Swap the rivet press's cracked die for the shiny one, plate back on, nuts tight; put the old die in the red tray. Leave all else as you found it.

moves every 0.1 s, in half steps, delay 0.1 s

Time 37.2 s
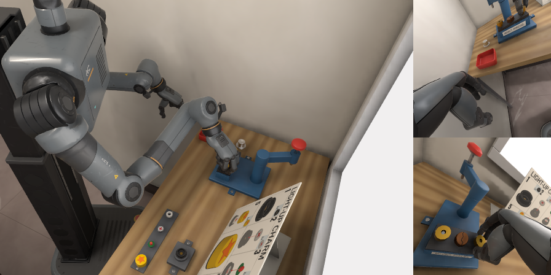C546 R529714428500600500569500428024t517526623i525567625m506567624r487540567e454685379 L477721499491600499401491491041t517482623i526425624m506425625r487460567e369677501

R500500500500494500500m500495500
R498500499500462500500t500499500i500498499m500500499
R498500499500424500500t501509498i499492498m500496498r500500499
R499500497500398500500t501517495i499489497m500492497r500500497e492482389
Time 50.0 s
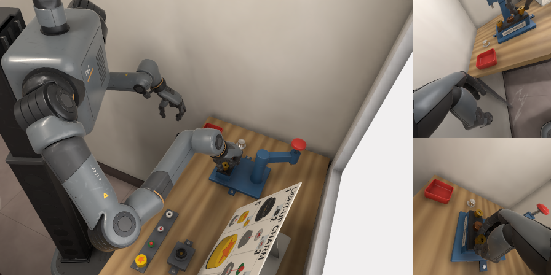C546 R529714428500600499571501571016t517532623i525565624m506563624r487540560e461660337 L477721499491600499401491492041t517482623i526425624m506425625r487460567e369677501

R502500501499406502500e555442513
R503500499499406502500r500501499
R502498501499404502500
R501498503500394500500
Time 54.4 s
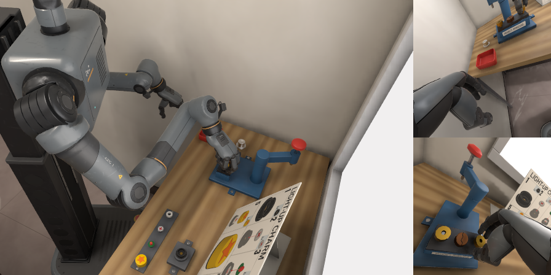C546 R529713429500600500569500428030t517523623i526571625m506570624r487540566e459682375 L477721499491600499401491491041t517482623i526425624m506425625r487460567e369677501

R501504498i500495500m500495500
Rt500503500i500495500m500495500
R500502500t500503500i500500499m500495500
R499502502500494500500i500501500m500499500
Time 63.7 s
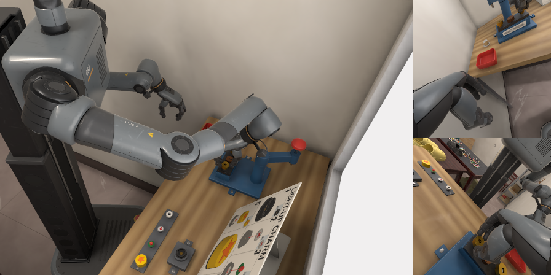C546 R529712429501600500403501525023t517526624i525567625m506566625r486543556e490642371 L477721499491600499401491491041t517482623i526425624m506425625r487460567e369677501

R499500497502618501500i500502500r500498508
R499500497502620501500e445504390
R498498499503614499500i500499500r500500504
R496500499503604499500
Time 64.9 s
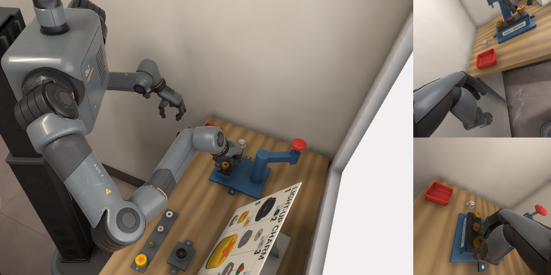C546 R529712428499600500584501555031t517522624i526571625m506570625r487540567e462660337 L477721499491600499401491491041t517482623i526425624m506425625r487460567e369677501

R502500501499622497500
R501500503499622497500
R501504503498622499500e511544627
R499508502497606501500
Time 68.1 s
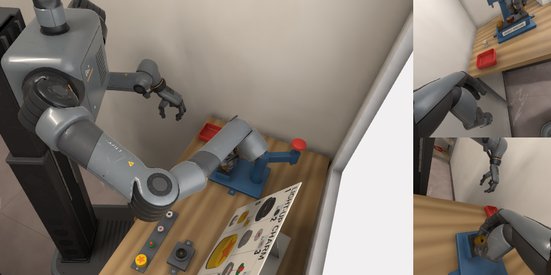C546 R529714428501600500452500588016t516531623i525564624m506564624r486542556e482643350 L477721499491600499401491491041t517482623i526425624m506425625r487460567e369677501

R499500502498378499500e542482615
R499500502497382501500
R499496502497418501500
R500490500
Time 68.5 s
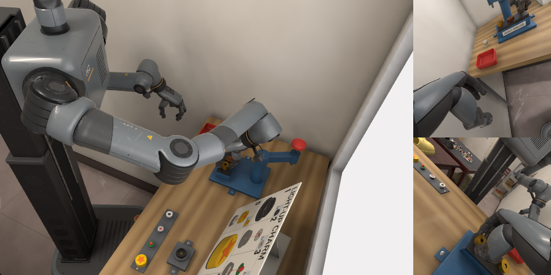C546 R529714428500600501402500518016t516531623i525564624m506563624r486542556e491641372 L477721499491600499401491491041t517482623i526425624m506425625r487460567e369677501

R500490500498492499500
Rt503523492m500489495r500501500
Rt503516495i499491497m500492497
R499500502
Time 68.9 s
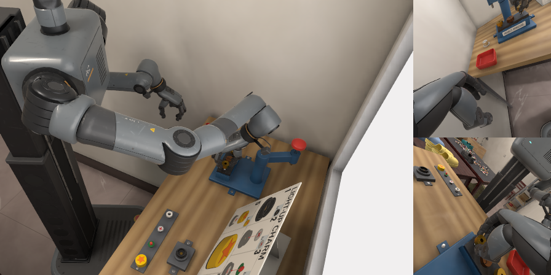C546 R529712428500600500400500502016t516531623i525564624m506563624r486543556e492640376 L477721499491600499401491491041t517482623i526425624m506425625r487460567e369677501

hold
R500492500t502517495
R498484499500502500500
R494478500500512500500
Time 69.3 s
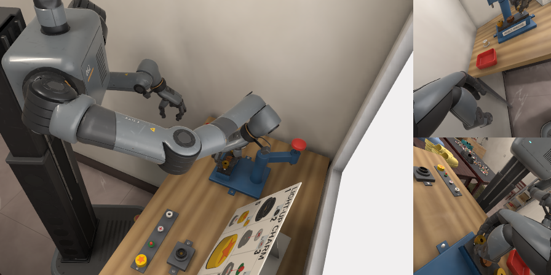C546 R529712429500600500400500502017t517530623i525564624m506563624r486543556e492640376 L477721499491600499401491491041t517482623i526425624m506425625r487460567e369677501

R489478500500524500500t502518494i499490497
R478488501500550500500t502521493i499489497m500490496
R468500501500576500500t503524491i499488496m500489495e475510413
R461506501500590500500t503525491i499487496m500488495e466510399
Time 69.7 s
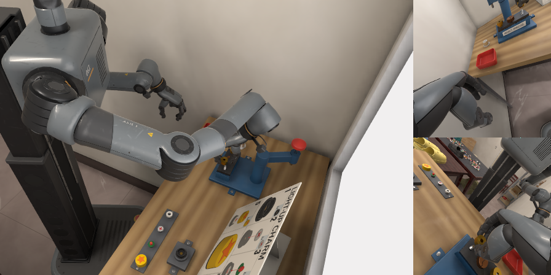C546 R527708429500600500403500522017t517530623i525564624m506563624r486543556e491640368 L477721499491600499401491491041t517482623i526425624m506425625r487460567e369677501

R459508503502594501500e455510397
R458508504502596501500e446510400
R458510504502596501500e443502408
R458510504502594501500
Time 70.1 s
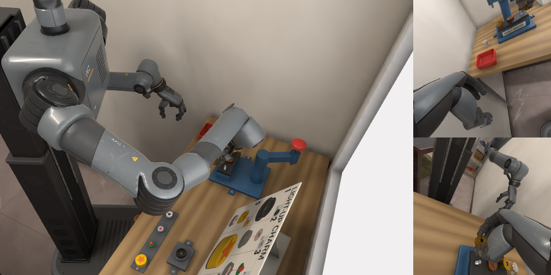C546 R519710430500600499438501579016t516530623i525564624m506563624r486543556e482642347 L477721499491600499401491492041t517482623i526425624m506425625r487460567e369677501

R458510504503594499500
R463510504503592499500
R465512504502586501500
R468520508503572499500
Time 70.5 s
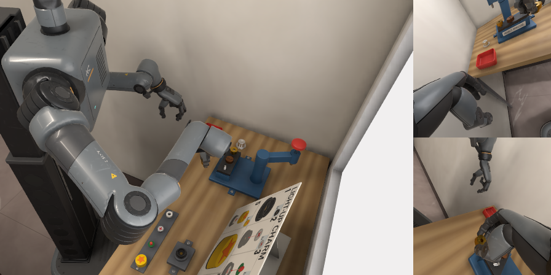C546 R511712430500600498503502600016t516530623i525564624m506563624r486543556e469641332 L477721499491600499401491491041t517482623i526425624m506425625r487460567e369677501

R474536508503556499500
R482552504503534499500
R493564502
R497558501
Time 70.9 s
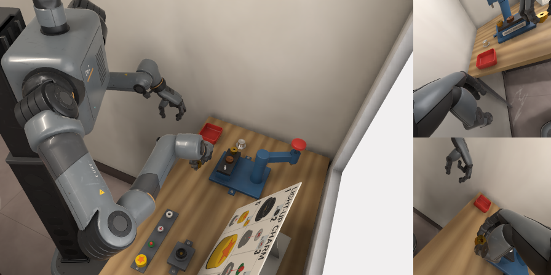C546 R506717431499600500542501591016t516530623i525564624m506563624r486543556e459653329 L477721499491600499401491491041t517482623i526425624m506425625r487460567e369677501

R500538500t504521493i499489497m500490496
R500518500t504523492i499488496m500489495
R500510500t503516495i499491497m500492497
R500504500
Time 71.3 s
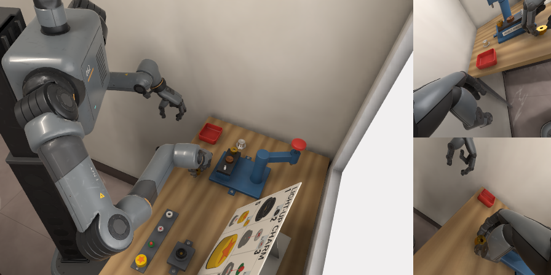C546 R505728431500600500544500590016t517530623i525564624m506563624r486543556e457657331 L477721499491600499401491491041t517482623i526425624m506425625r487460567e369677501

hold
Rt503517495
hold
Rt502516495
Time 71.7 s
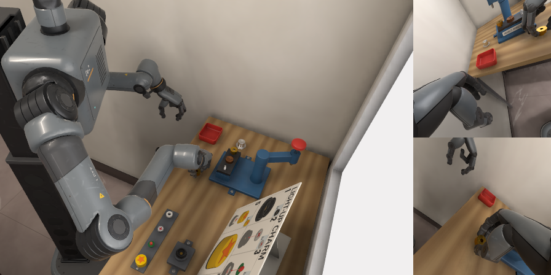C546 R505728431500600500544500590017t517530623i525564624m506563624r486543556e457658332 L477721499491600499401491491041t517482623i526425624m506425625r487460567e369677501

Rt501508498i500496499m500496499
R500500500t499500500i500501500m500501500
R500498500t500499500
R500498500t500499500i500502500m500502500
R500498500t500498500i500502500m500502500
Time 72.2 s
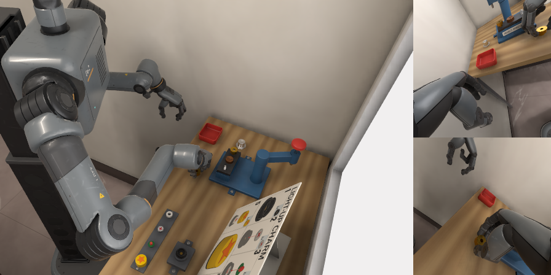C546 R505728431500600500544500590020t517528623i525566624m506565624r486543556e457658331 L477721499491600499401491491041t517482623i526425624m506425625r487460567e369677501

R500496500t500497500i500503500m500503500
R500472500t500493500i501506500m500507500r500498504
R500438500t500494500m500506500r500499505
R503422503t500496500i500503500m500504500r500499505
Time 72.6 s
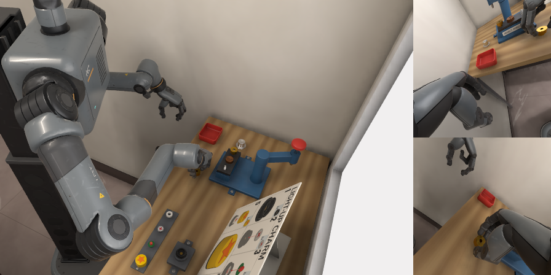C546 R505726431500600500544500590027t517525624i526569624m506569624r486543557e457657331 L477721499491600499401491491041t517482623i526425624m506425625r487460567e369677501

R511424506r500499505
R521442512500522500500r500499505
R530462517500556500500r500499504
R538480520499578502500
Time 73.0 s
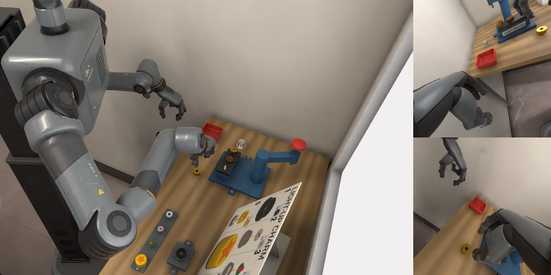C546 R508711433500600500549500587034t517521623i526572624m506572624r487541564e460652330 L477721499491600499401491491041t517482623i526425624m506425625r487460567e369677501

R545490522500586500500
R550496526501588498500
R553498529501588498500
R553498529498588499500e531546606
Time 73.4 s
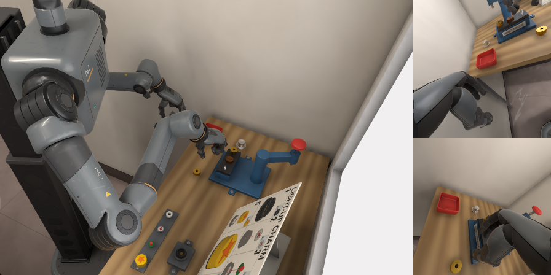C546 R517708437500600500590500544035t517521623i526572624m506572624r487541566e460666342 L477721499491600499401491491041t517482623i526425624m506425625r487460567e369677501

R553498529498588499500e534532614
R553500529499586497500e530522619
R553500529499586497500e527510622
R548498525500578500500e525498615
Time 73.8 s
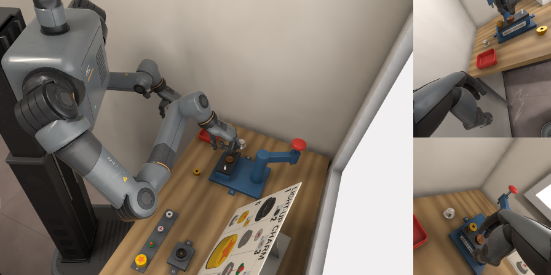C546 R527707442500600500599501489035t517521623i526572624m506572624r487541566e467674366 L477721499491600499401491491041t517482623i526425624m506425625r487460567e369677501

R541498523500568500500
R528500516498550499500
R518500510498532499500
R511498504501516498500
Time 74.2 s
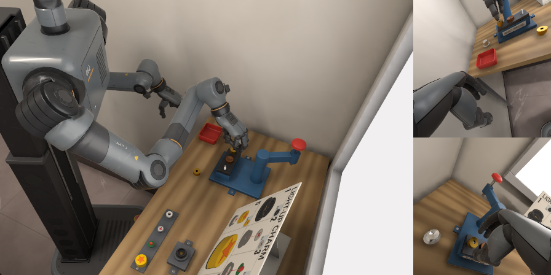C546 R537707448499600500577500436035t517521623i526572624m506573624r487541566e471673387 L477721499491600499401491491041t517482623i526425624m506425625r487460567e369677501

R504500501501506498500
R501500498
hold
hold
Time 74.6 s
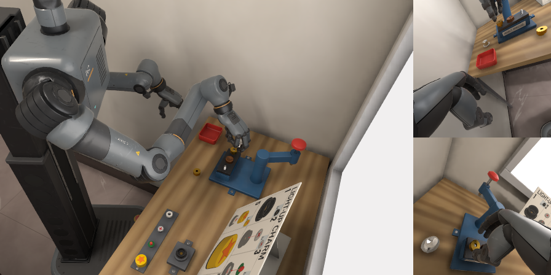C546 R538707448500600500572500431035t517521623i526572624m506573624r487541566e471672390 L477721499491600499401491491041t517482623i526425624m506425625r487460567e369677501

R498508499500508500500
R496520499500522500500
R496528499500526500500
R498528499500518500500
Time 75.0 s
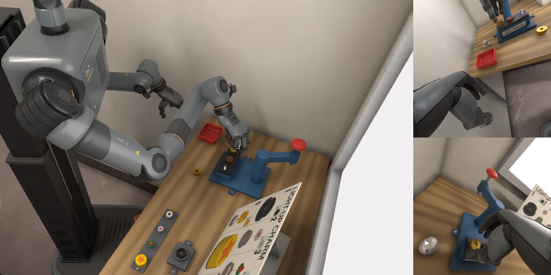C546 R538709448500600500567500426035t517521623i526572624m506573624r487541566e471672392 L477721499491600499401491491041t517482623i526425624m506425625r487460567e369677501

R500522500
R501514498
R501508498
hold
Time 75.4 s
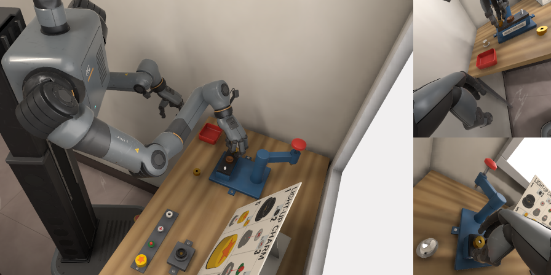C546 R538714448500600500561500420035t517521623i526572624m506573624r487541566e469673395 L477721499491600499401491491041t517482623i526425624m506425625r487460567e369677501

hold
hold
R498502499t500505500i500496500m500495500
R498504499
R500504500t500505500i500496500m500495500
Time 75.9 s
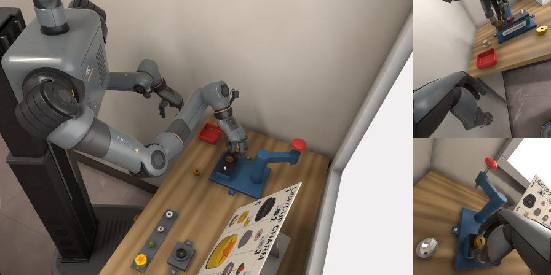C546 R538714448500600500561500421033t517522623i526572624m506572625r487541566e469673394 L477721499491600499401491491041t517482623i526425624m506425625r487460567e369677501

Rt500504500i500496500m500495500
Rt500504500i500496500m500495500
R500500500500492500500i500496500m500495500
R500500500500454500500t500499500i500501500m500495500e504504446
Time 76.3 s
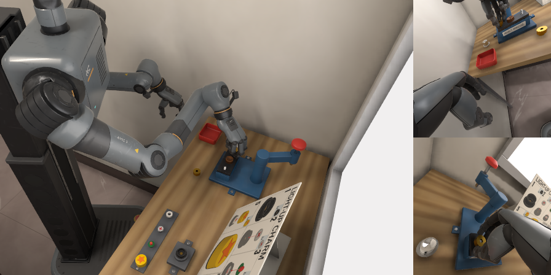C546 R538715448500600500561500421021t517527624i525566625m506565625r487541566e469673395 L477721499491600499401491491041t517482623i526425624m506425625r487460567e369677501

R499500497500410500500t501505499i500497499m500498499
R499500497499386502500t502516495i499492498m500494497r500500498
R498500499500388500500t502524492i499488497m500491495r500500497e504484385
R498500499500430500500t502525491i499487496m500490495
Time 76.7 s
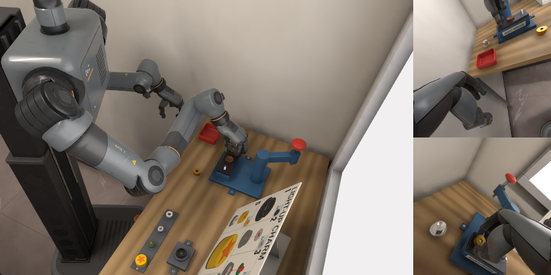C546 R538715447500600499594500465018t517529623i525566624m506562624r487541566e470674377 L477721499491600499401491492041t517482623i526425624m506425625r487460567e369677501

R498498499502474501500t502527490i499486496m500488495r500500497
Rt502527489i499484494m500488494r500500497
Rt501524491i499486495m500489495
R500498500500494500500t501518494i499489497m500492497r500500497
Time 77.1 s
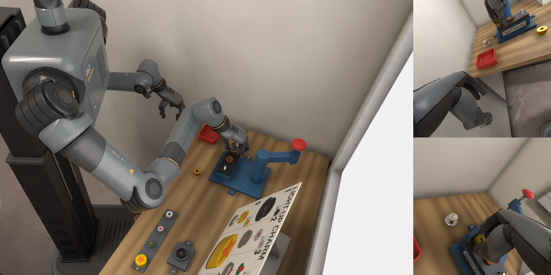C546 R537715447500600500600500496016t517531623i525566625m506562624r487541562e470671368 L477721499491600499401491491041t517482623i526425624m506425625r487460567e369677501

R500498500500456500500t501521493i499488497m500490496
R500500500500414500500t502523492i499487496r500501497
R500500500500390500500t502524491i499486496m500488495e523442423
R498500499499384502500t503527489i499485495m500487494r500501498
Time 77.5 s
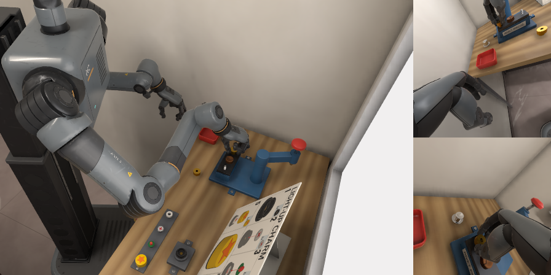C546 R538715447500600500596500527016t516531623i525565625m506562624r487541559e471668360 L477721499491600499401491491041t517482623i526425624m506425625r487460567e369677501

R498500499499392502500r500501499
R500500500502404501500r500501499
R501500498501410503500
R501500498499414502500
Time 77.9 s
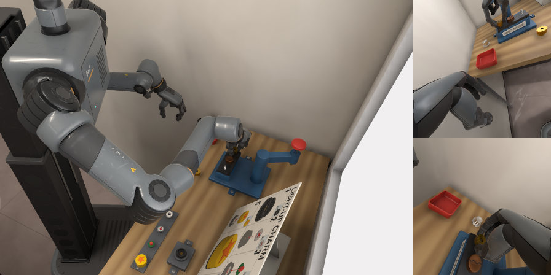C546 R538715447500600499555501583016t516531623i525565624m506562624r487542557e479652351 L477721499491600499401491491041t517482623i526425624m506425625r487460567e369677501

R500500500498414499500
R500500500498408499500
R500500500499398502500
R499498502499408502500
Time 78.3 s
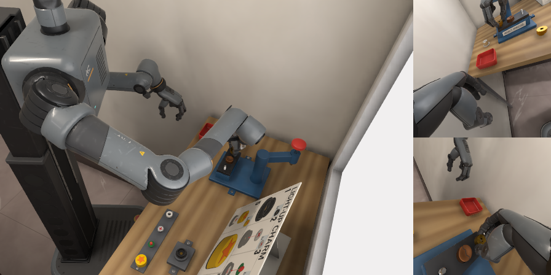C546 R538715447501600499485501599016t516531623i525565624m506562624r486543557e486645360 L477721499491600499401491491041t517482623i526425624m506425625r487460567e369677501

R497498501500448500500
R497498501500484500500
hold
hold
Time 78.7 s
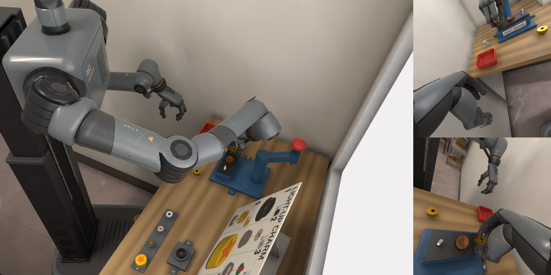C546 R538715447500600500446500584016t516531623i525565624m506562624r486543557e490645373 L477721499491600499401491491041t517482623i526425624m506425625r487460567e369677501

R496498501t502517495i499491498m500492497
R496496501t500503500i500498500m500499500
R496492499t500499500i500501500m500501500
R496490499500506500500t500499500i500502500m500502500
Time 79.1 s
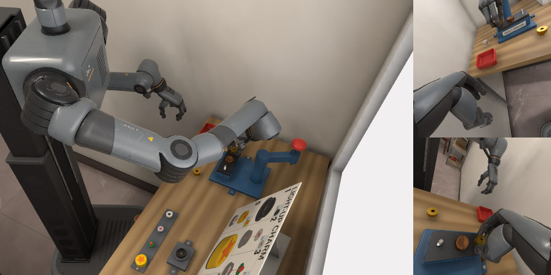C546 R538715447499600500446500584017t516530623i525565625m506562624r486543557e490645373 L477721499491600499401491491041t517482623i526425624m506425625r487460567e369677501

R496486499498542499500t501499499i500502499m500502499
R498488499499582497500t501499499i500503500m500502499
R497494497501596498500t501495500i500505500m500506500r500499503
R497498497502594501500t500495500i500503500r500498506
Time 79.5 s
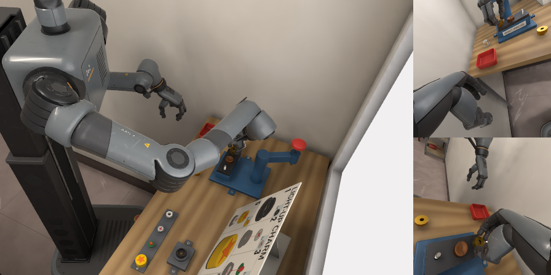C546 R538712447500600498473502596022t516527623i525568624m506565624r486543557e488645363 L477721499491600499401491491041t517482623i526425624m506425625r487460567e369677501

R497500501502590501500r500498507e465524448
R498500506503588499500t500499500r500499506
R498498506503590499500r500500504
R499498502501598498500r500500503e458574506
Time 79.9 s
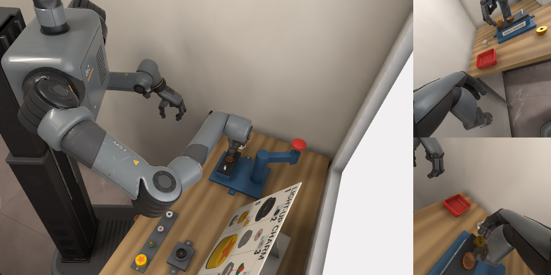C546 R538712447499600499539501592031t516523623i526570624m506570624r487540564e481649352 L477721499491600499401491492041t517482623i526425624m506425625r487460567e369677501

R499500502501610498500
R501500503501618498500
R503500503499622497500e482560581
R504500501499622497500
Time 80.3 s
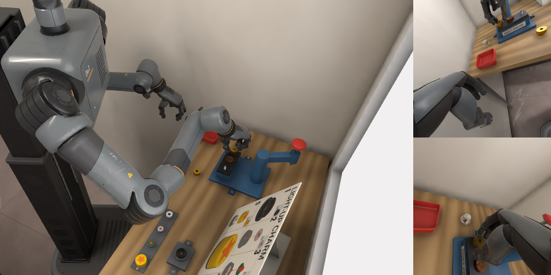C546 R537712447498600500593501538031t516523623i526570624m506570624r487540567e473665358 L477721499491600499401491491041t517482623i526425624m506425625r487460567e369677501

R502500501499622497500
R500506500498622499500e504514622
R500512500497622501500
R500510500496590501500
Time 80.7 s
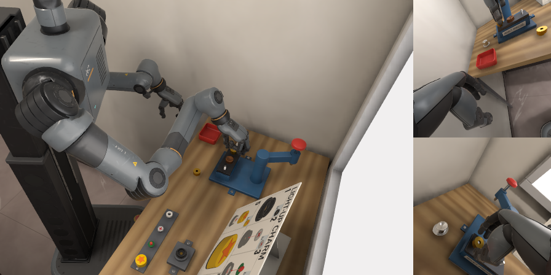C546 R538713448500600501587501451031t516523623i526570624m506570624r487540567e472672380 L477721499491600499401491491041t517482623i526425624m506425625r487460567e369677501

R497506501496542501500
R498502499
hold
Ri500501500
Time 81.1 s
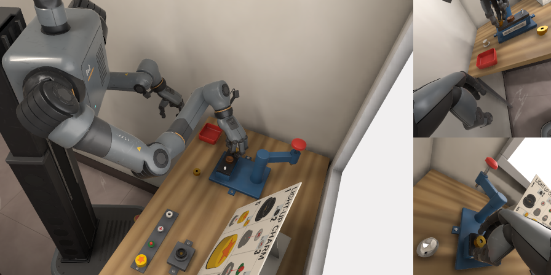C546 R538714448500600500560500420031t516523623i526570624m506570624r487540567e471671393 L477721499491600499401491491041t517482623i526425624m506425625r487460567e369677501

R500502500500500500500t500504500i500496500m500495500
hold
R500504500m500495500
Rt500503500i500496500m500495500
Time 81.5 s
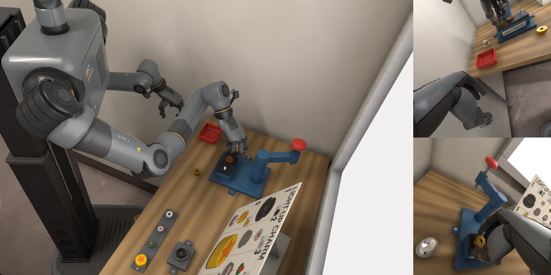C546 R538714448500600500560500420027t516525623i526569624m506568624r487540567e471671393 L477721499491600499401491491041t517482623i526425624m506425625r487460567e369677501

R500502500t500503500m500495500
Rt500498500i500496500m500495500
R500500500500472500500t501504499i500499500m500498499e506500466
R500500500500430500500t502515496i500494498m500494497r500500498
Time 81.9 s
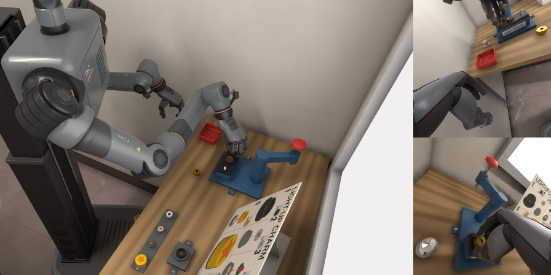C546 R538715447500600499560500420020t516527623i525565625m506563625r487540567e471671393 L477721499491600499401491491041t517482623i526425624m506425625r487460567e369677501

R497502501502400501500t503525492i499490496m500489494r500500497
R498500499502386501500t502523493e506486379
R498500499500382500500t502523492i499489497m500488495r500500497
R498500499500380500500i499488496r500500497e509456391
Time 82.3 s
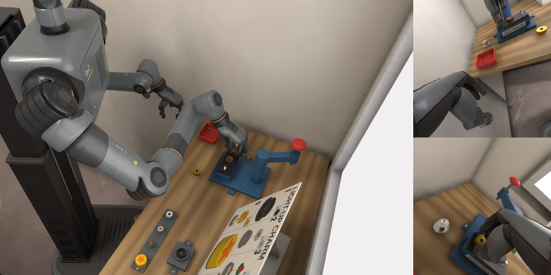C546 R538715448500600500596500474017t517530623i525564624m506562624r487540564e472671373 L477721499491600499401491492041t517482623i526425624m506425625r487460567e369677501

R498500499500378500500
R498500499502380501500r500500497
R498500499501390503500
R498500499501404503500
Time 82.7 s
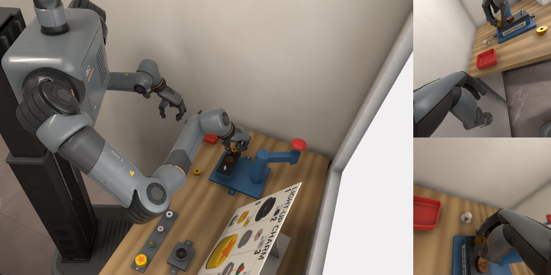C546 R538715447500600499581500559016t517530623i525564624m506563624r487540561e475659354 L477721499491600499401491491041t517482623i526425624m506425625r487460567e369677501

R498500499501414503500m500487494r500501498
R498500499499418502500
R498500499499418502500
R498500499499416502500r500501498
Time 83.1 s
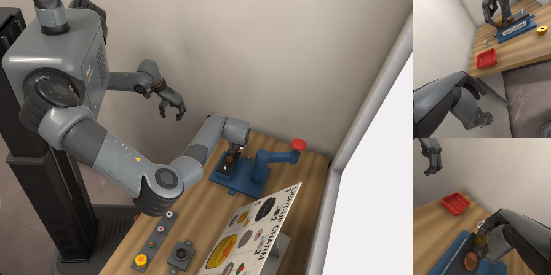C546 R538715447500600499527501596016t516530623i525564624m506563624r487541558e483645353 L477721499491600499401491491041t517482623i526425624m506425625r487460567e369677501

R498500499500408500500
R498500499500398500500
R497498501500418500500
R497498501500460500500
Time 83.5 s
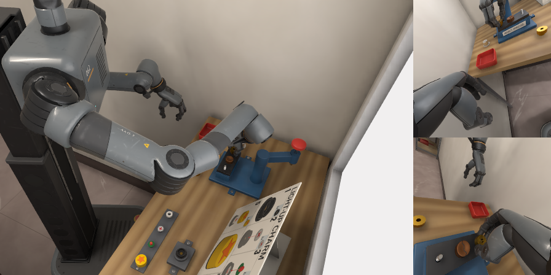C546 R538715447500600500461500592016t516530623i525564624m506563624r487542556e489644367 L477721499491600499401491491041t517482623i526425624m506425625r487460567e369677501

hold
R496498499500500500500
Ri499490497m500489495r500501500
R498498499t501511497i500495499m500494498
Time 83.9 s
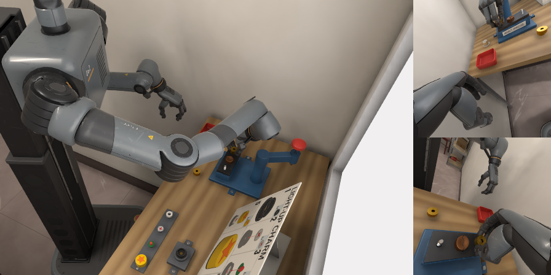C546 R538715447500600500445500584016t516530623i525563624m506562624r487542556e490644373 L477721499491600499401491491041t517482623i526425624m506425625r487460567e369677501

R498496499t501500500i500501500m500499500r500499500
R498492499t500499500m500501500r500499500
R498490499t500499500i500502500m500501500
R499488497498528499500t500499500i500502500m500502499
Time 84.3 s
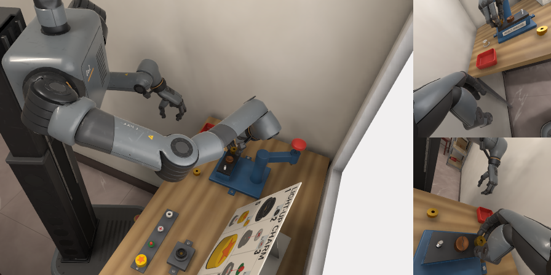C546 R538714448499600500445499584021t516527623i525565624m506564625r487542556e490643373 L477721499491600499401491491041t517482623i526425624m506425625r487460567e369677501

R501488498498570499500t500498500i500504500m500502499e485490421
R499492497500592500500t501497500i500502500m500503500
R499494497501590498500m500504500r500500501
R498498499501586498500i500501500m500504500r500499505e474504440
